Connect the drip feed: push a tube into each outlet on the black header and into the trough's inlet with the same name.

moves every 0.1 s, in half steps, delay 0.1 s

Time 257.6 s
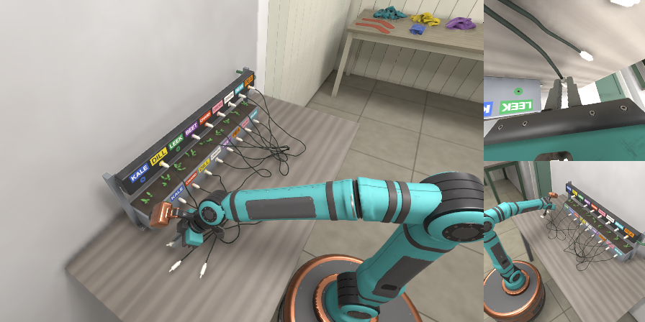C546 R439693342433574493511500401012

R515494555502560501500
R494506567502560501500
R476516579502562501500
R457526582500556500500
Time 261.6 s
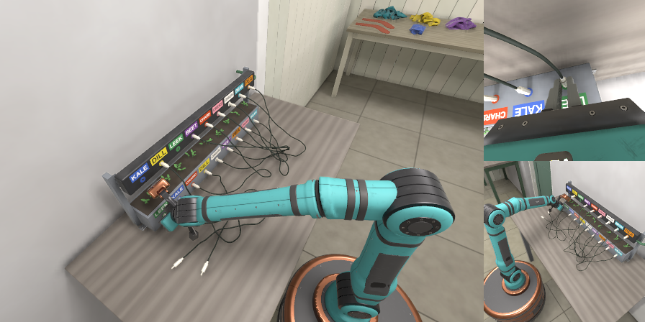C546 R425698370443573537445500417028

R502496496
R506492492500498500500
R515486487500496500500
R528474475500490500500
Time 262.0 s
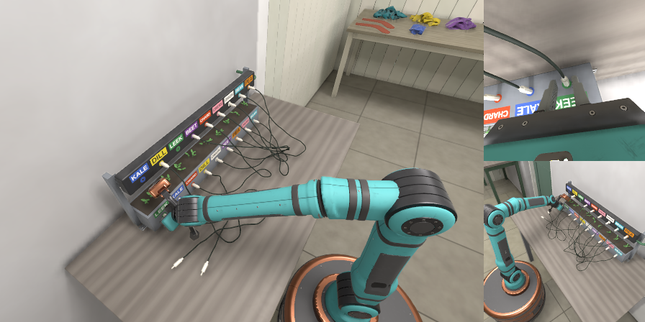C546 R426697370443573537445500416028

R539464462501486498500
R548454440498476495500
R552450422495468491500
R548458406493456486500
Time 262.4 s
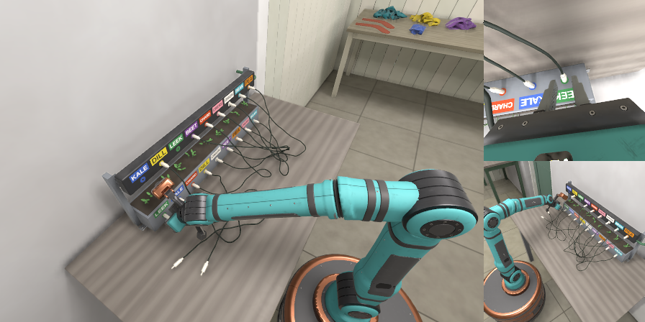C546 R434691362441575531454500411028

R543468399494444480500
R530482402493436475500
R520492410495430472500
R510504423498428471500
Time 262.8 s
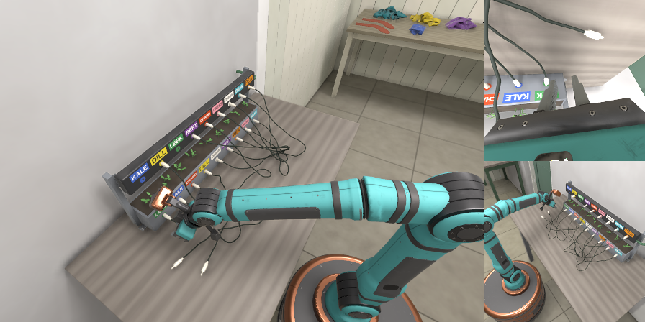C546 R441685347443581512481501402028

R503514434500426471500
R499524447502430475500
R498534460503434477500
R499540473505446485500
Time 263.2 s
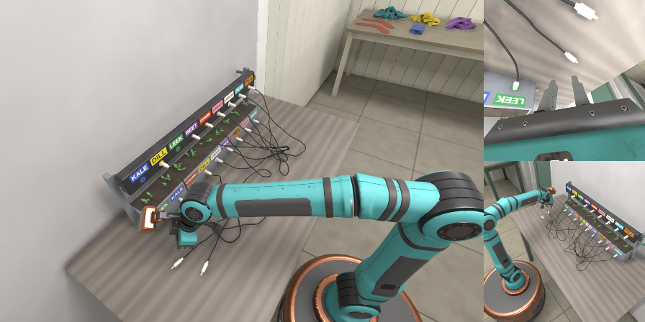C546 R442688335460591488530501405028

R498544484503458488500
R500534491501474494500
R500526496499486497500
R500514496500494500500
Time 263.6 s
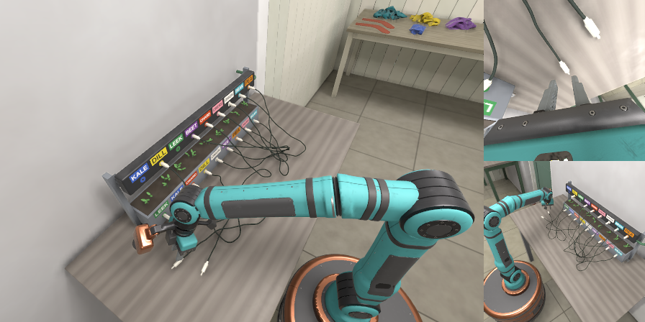C546 R442694332469593482552500414028

hold
R499502497
hold
hold
R499506497499500502500
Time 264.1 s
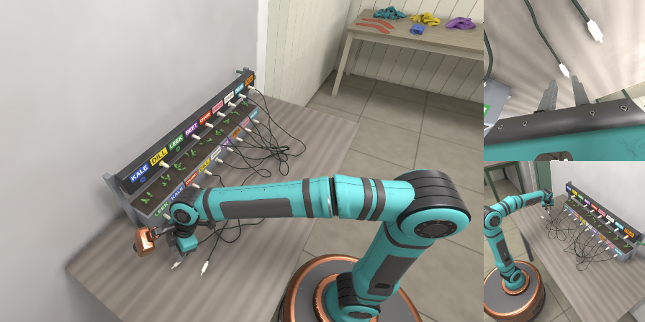C546 R442696332470593481554500416028

R498516495496500505500
R496532494493500510500
R492544492492500514500
R492546492492500514500
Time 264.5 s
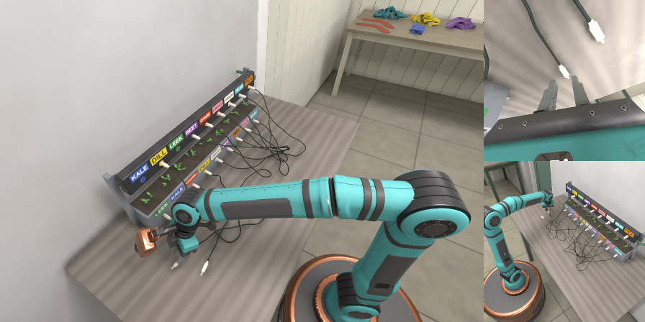C546 R441699331466592478554500416028

R492542492492500512500
R496530494
R498520495498500504500
hold
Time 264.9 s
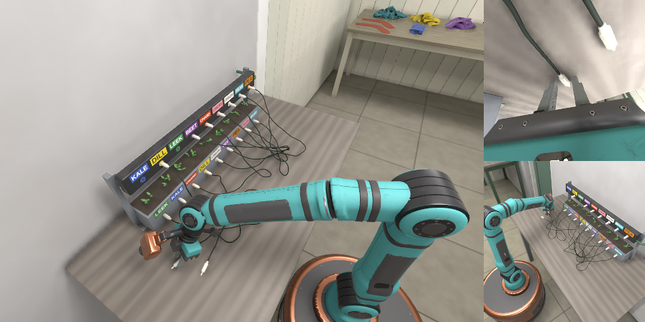C546 R440706331460588474554500416028

R499504497
hold
R499500497500500500472
hold
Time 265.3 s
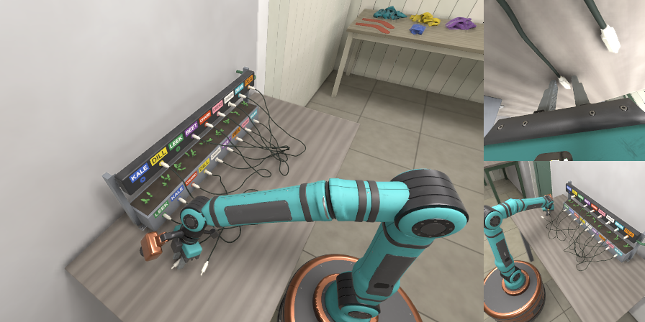C546 R440707331460588474554500416028

hold
hold
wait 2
R499490497500504500500
R500476500500510500500
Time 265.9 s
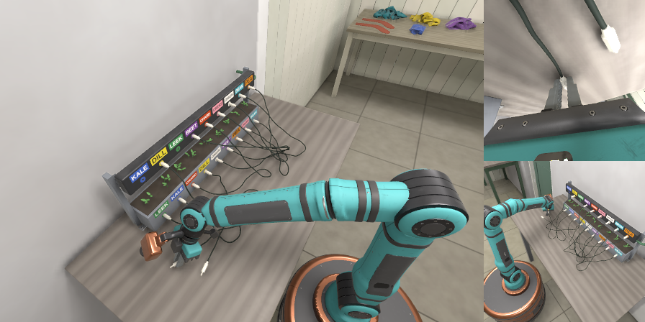C546 R440707330460588474554500416011

R502450505500520500500
R506428516502526501500
R512408532502532501500
R520398548502534501500
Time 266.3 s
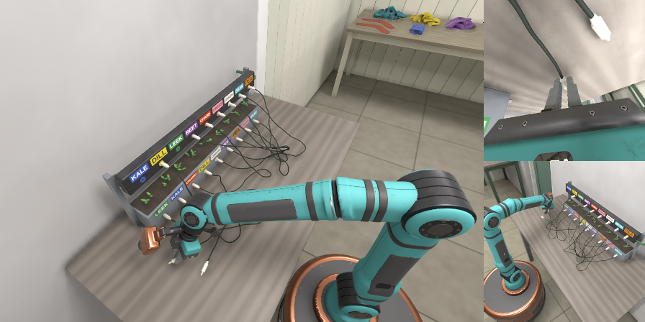C546 R441697332457588479543500410011

R526396564500536500500
R529398577500536500500
R531402588500536500500
R531406593502536501500
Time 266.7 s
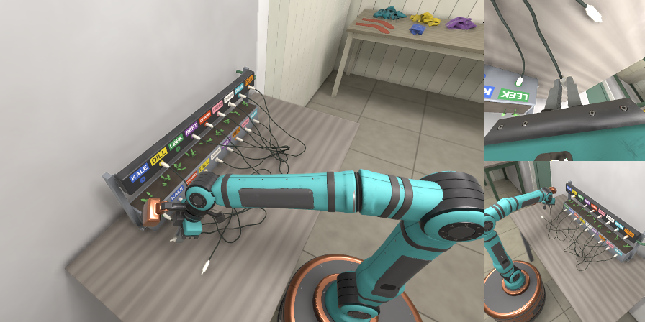C546 R445679345453588489522499403011

R529410598502538501500
R524416603503540499500
R521424610503542499500
R519430616503542499500
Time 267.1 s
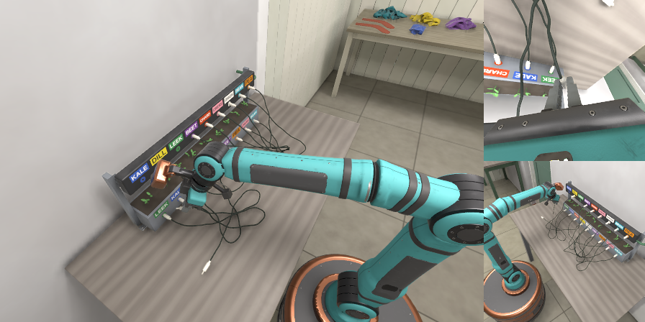C546 R450664361452588498502499400011

R516440621502542501500
R512448626502542501500
R504462624502542501500
R496472618503542499500
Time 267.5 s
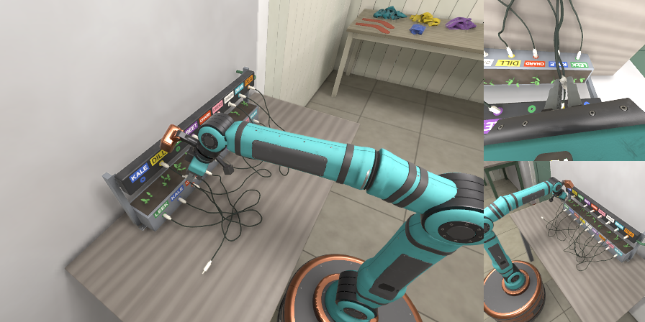C546 R453652385453587513473499404011

R482490599503538499500
R471502581503532499500
R463510554502524501500
R465512535502516501500
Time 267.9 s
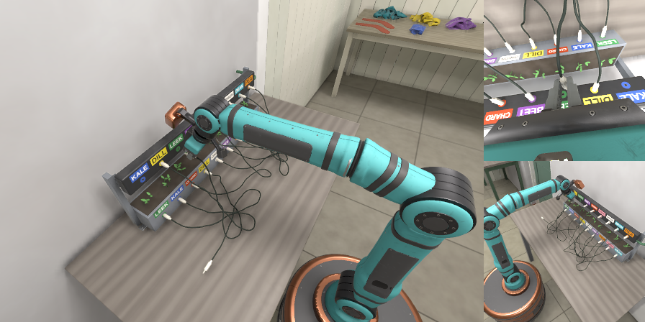C546 R450650403458588523452500412011

R473508516500510500500
R483504508
hold
hold
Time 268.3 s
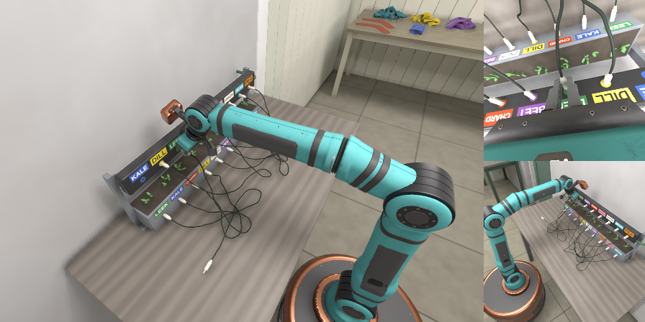C546 R445651407459588526446500416011

hold
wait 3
R496502500502500501500
R491504500
R488504503
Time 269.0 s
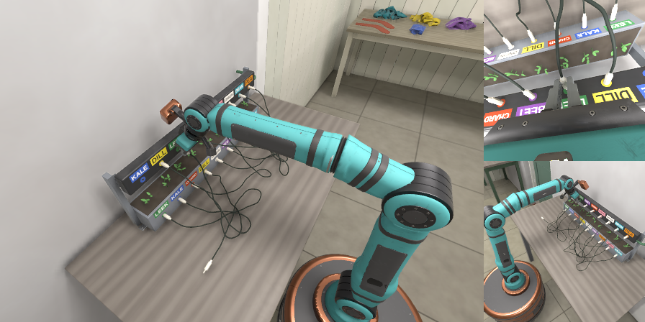C546 R445651407459587526446500416011

R487500505
R486498507
R483498508
R481502509502502501500
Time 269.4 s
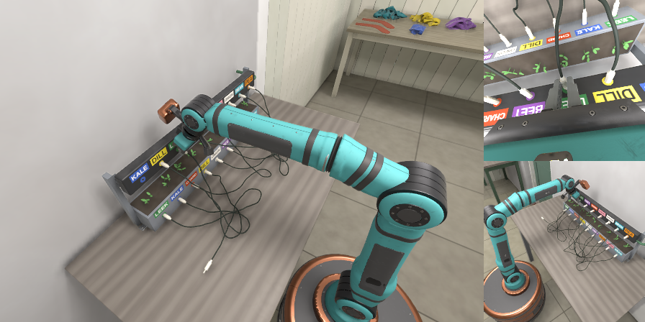C546 R443652408459587526446500416011

R475504513505502504500
R472504514506500507500
R469506517
R469506517505500509500
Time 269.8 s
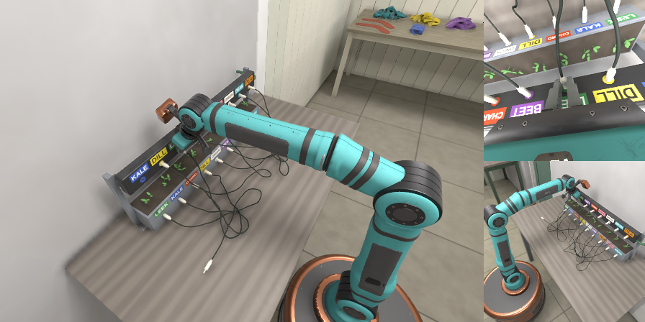C546 R442652409460588526446500416011

hold
hold
hold
R489502504504500506500
R499500497501500503500
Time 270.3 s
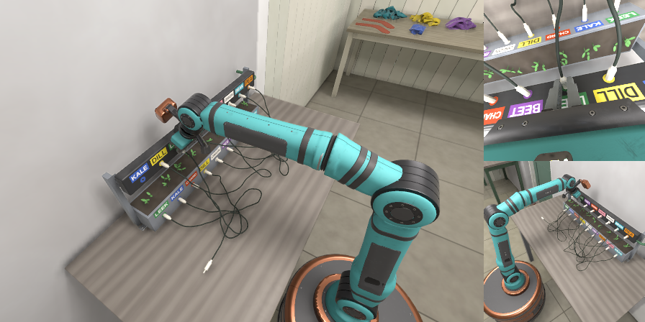C546 R441652410460588526446500416011

R502500496
R502500496
hold
hold
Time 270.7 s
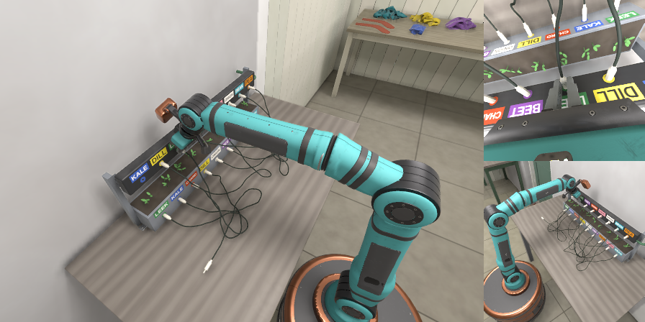C546 R441652410459587526446500416011

R500500496502500501517
R502498496
R502496496
R502494496
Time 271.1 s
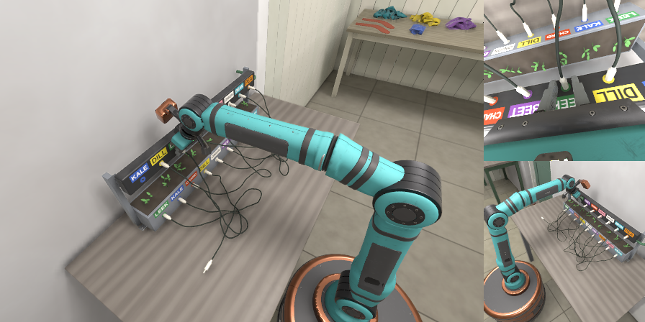C546 R441652409459587527446500416028

R506492492
R513486486500496500500
R527476475500490500500
R539468461498484499500
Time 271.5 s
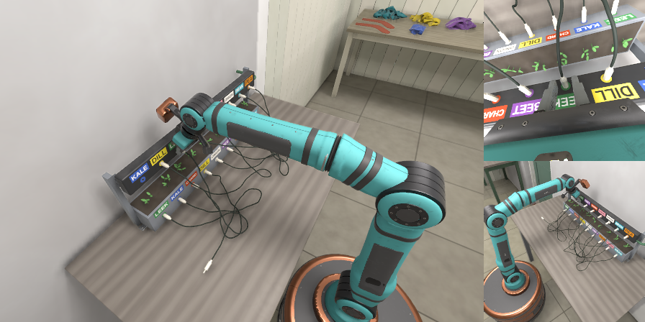C546 R443649408458587526448500414028

R549470439499476497500
R553480416498468495500
R548500392497458492500
R544516377497452492500
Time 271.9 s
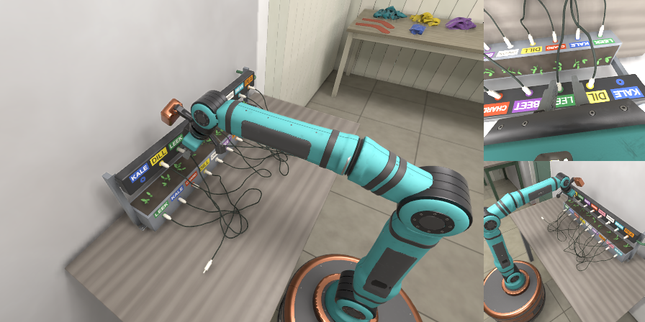C546 R453646395456588517465501406028

R541532369498448490500
R539544368496446489500
R533554370497446488500
R530562373499446488500
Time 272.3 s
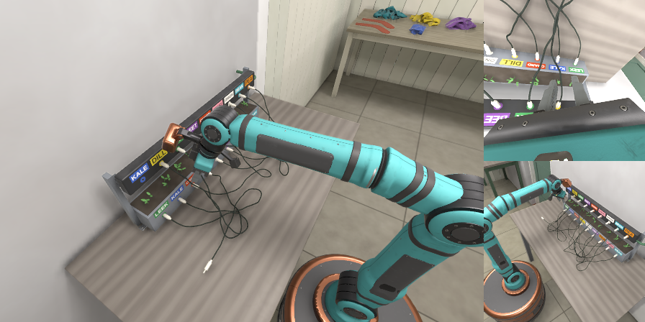C546 R460652372459591502497501400028

R527570376500446489500
R524578382500446489500
R519586388500448489500
R515592393500450489500
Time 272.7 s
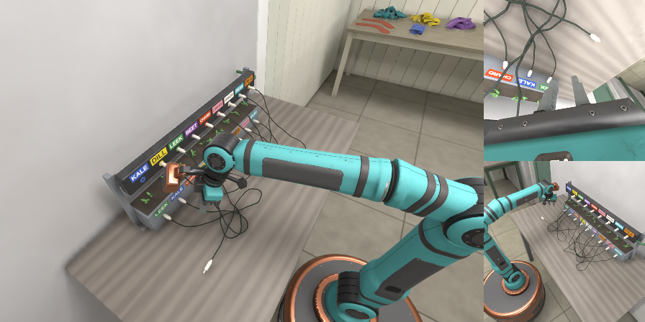C546 R464666351466594491530501405028

R512596398502452490500
R510600404502452490500
R505598419503454493500
R504592436502458495500
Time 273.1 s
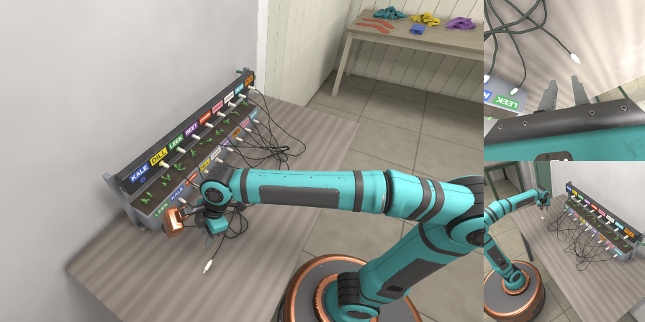C546 R466683334476596484557501418028

R503576460502464496500
R502560477499472497500
R500538489498482499500
R501522494
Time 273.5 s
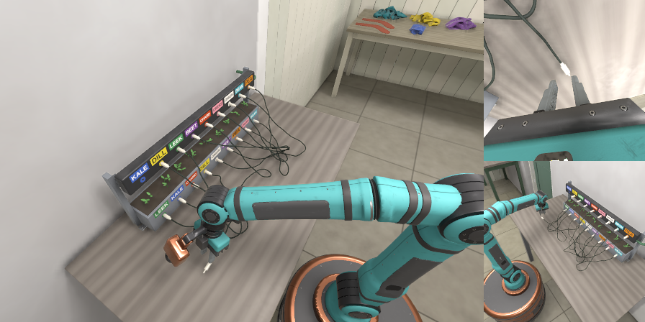C546 R467695329481596480571500430028

hold
hold
hold
R499508497
R498518495
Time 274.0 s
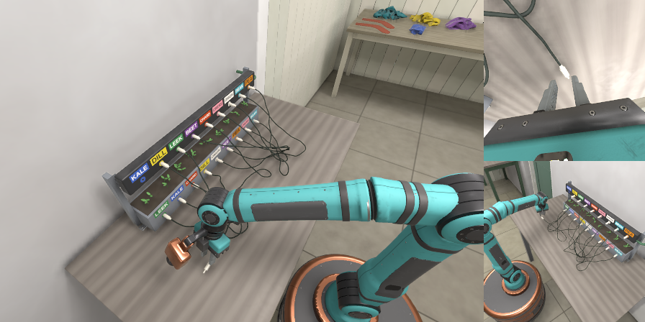C546 R467696329481596480572500430028

R497534492503500499500
R498544490
R498548490
R497544492
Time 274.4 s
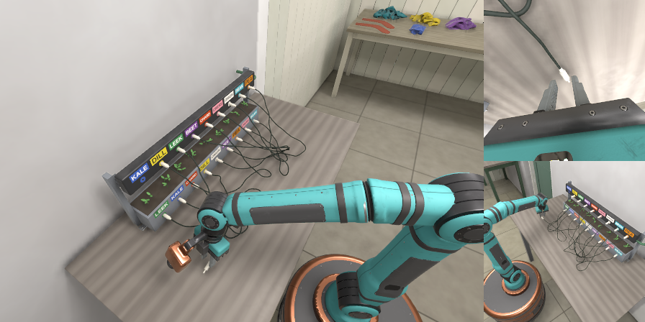C546 R467702328481596481572500430028

R496532494
R498522495
hold
hold
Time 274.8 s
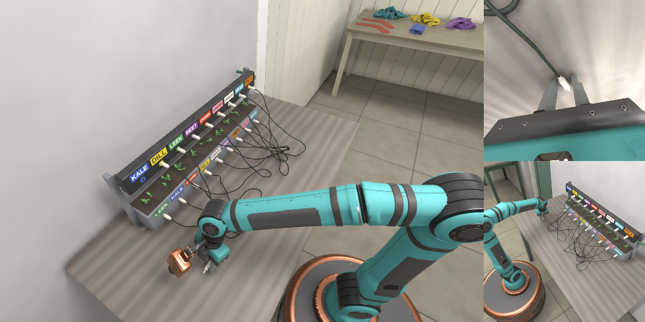C546 R466707327481596481572500430028

R499500497500500500472
hold
hold
hold
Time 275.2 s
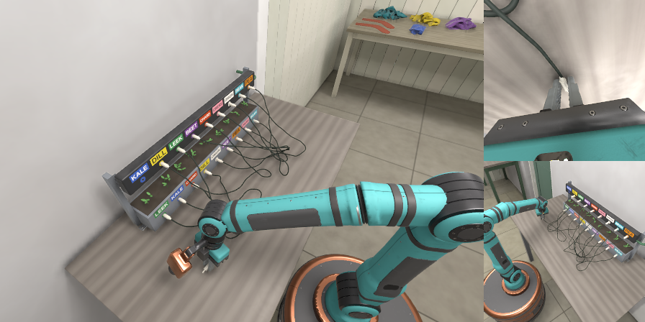C546 R466707327481596480572500430012

hold
hold
R501490498500504500500
R500476500500510500500
R494452504500522500500
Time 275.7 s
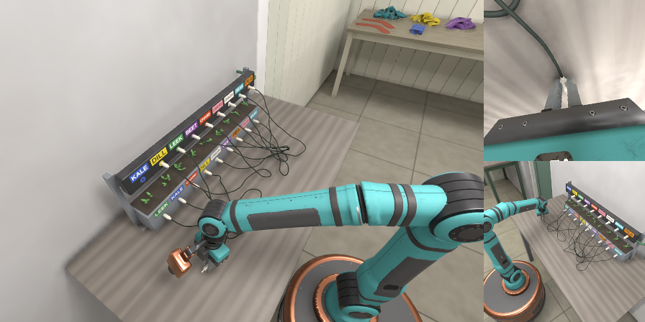C546 R466706328481596481570500429011

R486432511500532500500
R473416525499542502500
R461408539501550503500
R445406554500556504500
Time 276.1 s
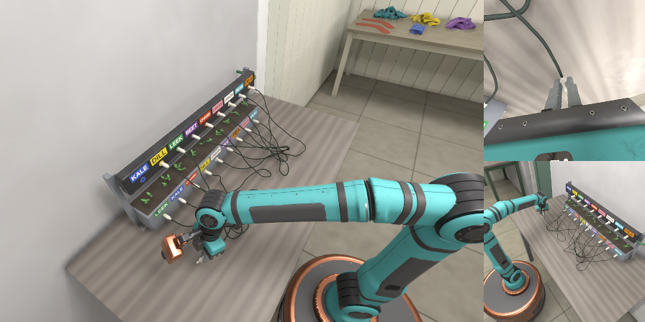C546 R462692332476596485551500414011

R437408564500560504500
R432408570499560506500
R433408571499562506500
R433406571502560505500
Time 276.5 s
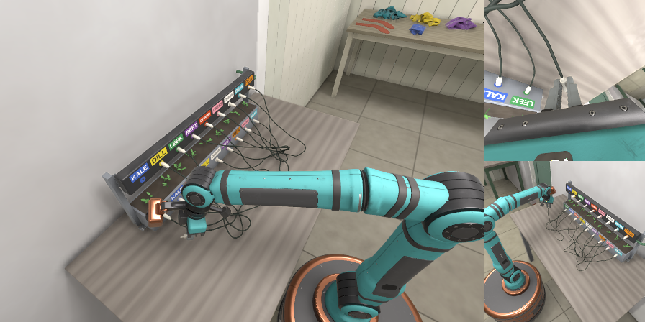C546 R450675344469595495516500401011

R433408571502562505500
R433408573502560505500
R433412571502560505500
R435424567502556505500
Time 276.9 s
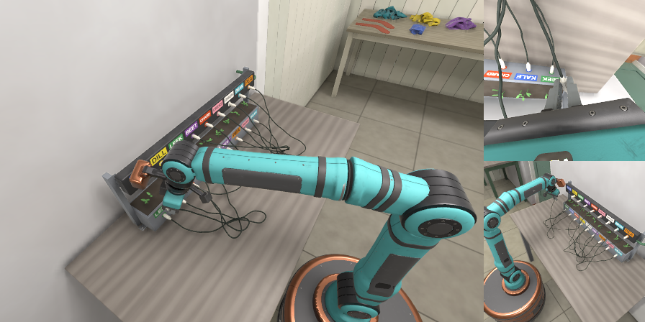C546 R438658358467594507478500402011

R438440560503552503500
R442466551503542503500
R446486542504532502500
R458502530502520501500
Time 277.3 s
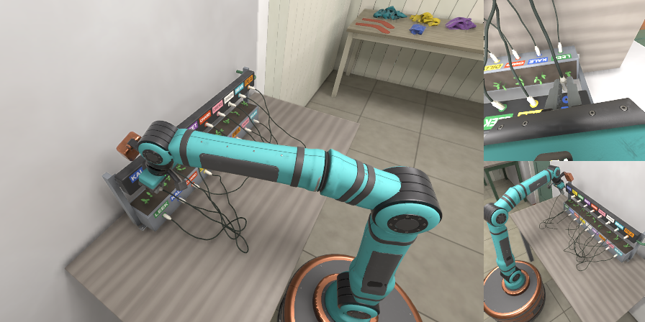C546 R428651368469593517452500413011

R468506518502512501500
R483504510
R489502504
hold
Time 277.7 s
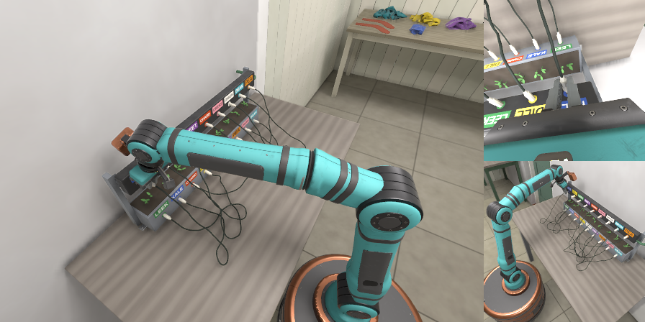C546 R423651371469593519447500415011

hold
hold
hold
hold
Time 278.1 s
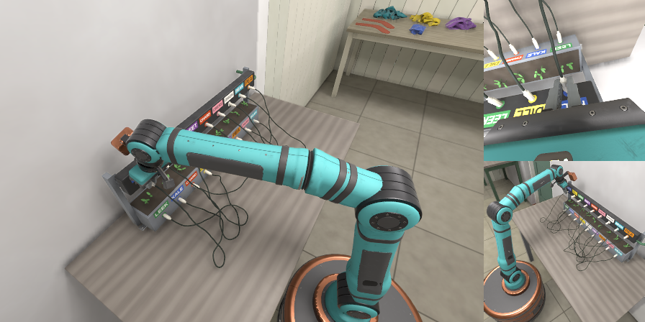C546 R423651371469593519447500415011

R499500497
hold
R499502497499500497500
R499504497
R496506498497502497500
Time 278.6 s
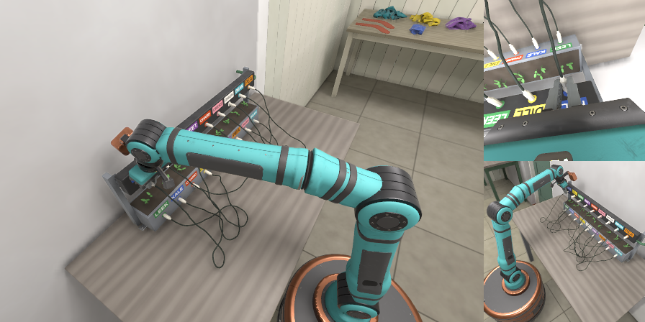C546 R423652371470593519447500415011

R496504500497502497500
R493504501
R492502503
R489502504
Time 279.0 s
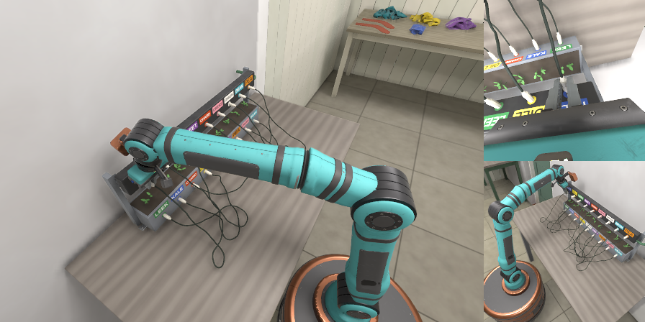C546 R422652372472594518446500416011

R486500507
R482502507
R478502510502500501500
R475504513505500504500
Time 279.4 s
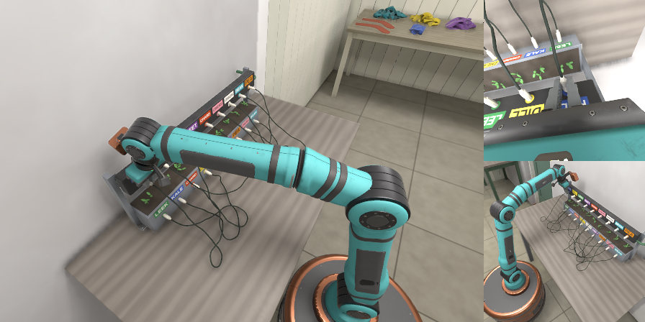C546 R421652373472594517446500416011

R472504514506500507500
R469506515
hold
hold
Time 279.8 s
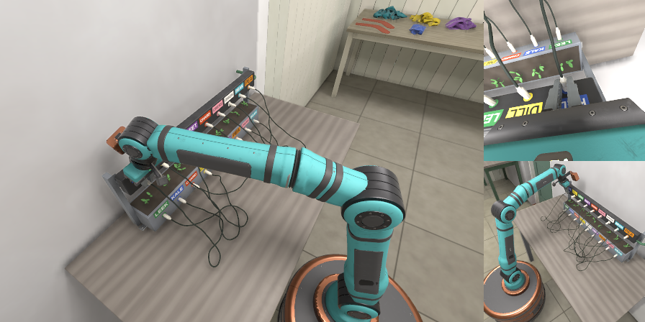C546 R419652374472594518446501416012

R478504510
hold
R489502504502498505500
R502502496501498503500
R504500495500500500500
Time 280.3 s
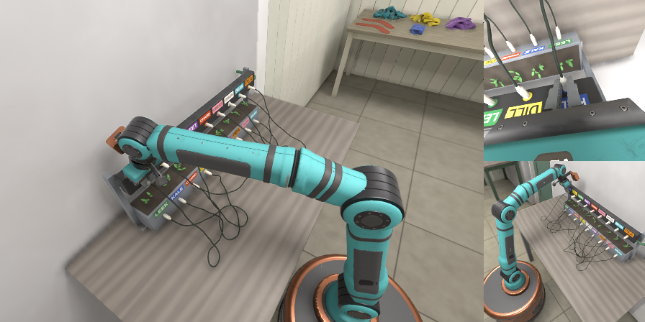C546 R419652374472594518446500416011

R502500495500500500500
R502500496
hold
hold
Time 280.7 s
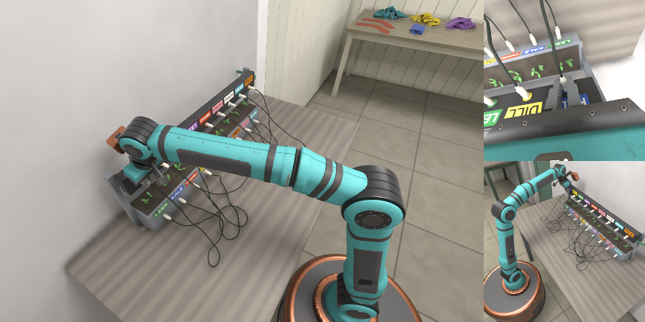C546 R419652374472594518447500415011

R502500496500500500517
R502498496
R502496495
R502496495
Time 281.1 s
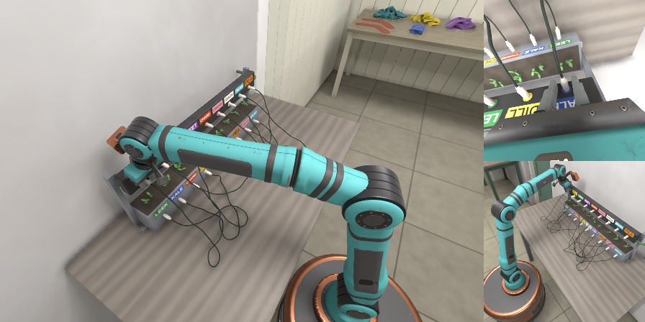C546 R419652374472594518447500415028

R506494492
R511488490
R523478482
R538466473500500500504
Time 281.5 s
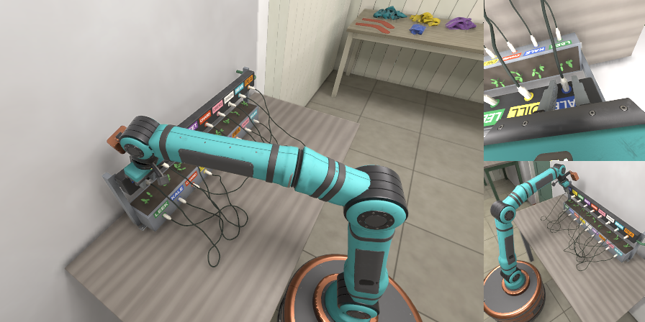C546 R421651373472594518447500415028

R553456464
R563450458500500500509
R569446452
R576444448501500498509
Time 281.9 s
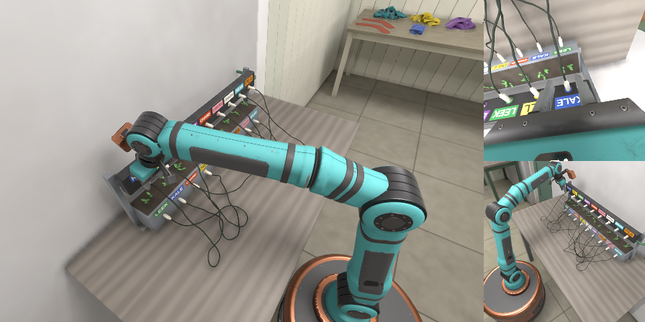C546 R430643367472594518447500415042

R579444445
R579444445500500500507
R575450450
R566456455
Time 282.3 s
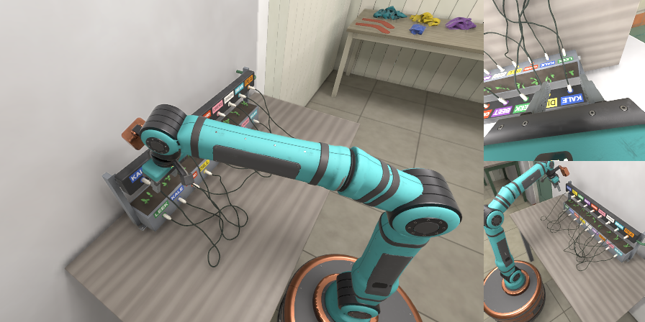C546 R444633358472594518447500415058

R548468466
R530478476
R515488487
R506496492501500498503
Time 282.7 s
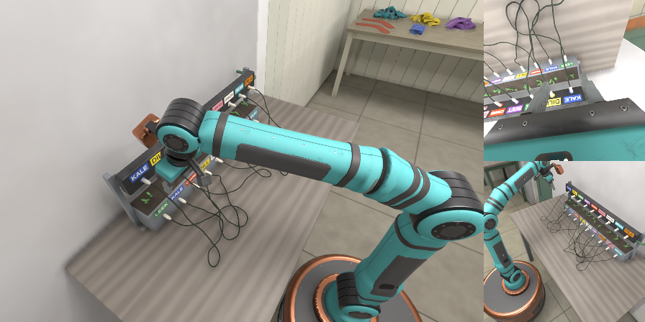C546 R453627353472594518447500415058

hold
hold
hold
hold
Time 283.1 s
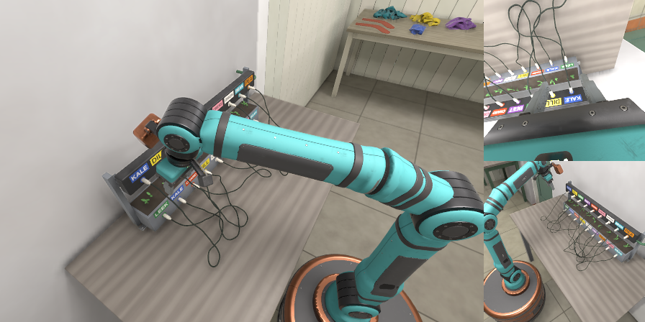C546 R453627352472594518447500415061

hold
hold
hold
hold
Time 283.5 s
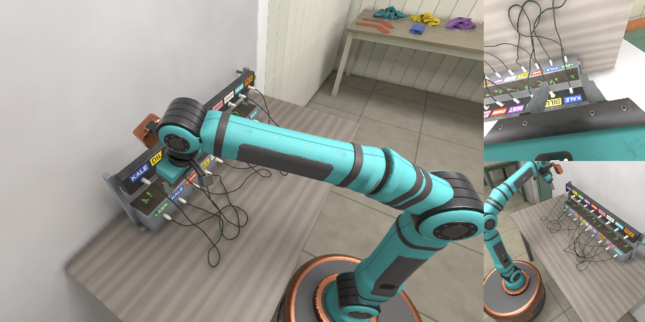C546 R453627352472594518447500415061

hold
hold
hold
hold
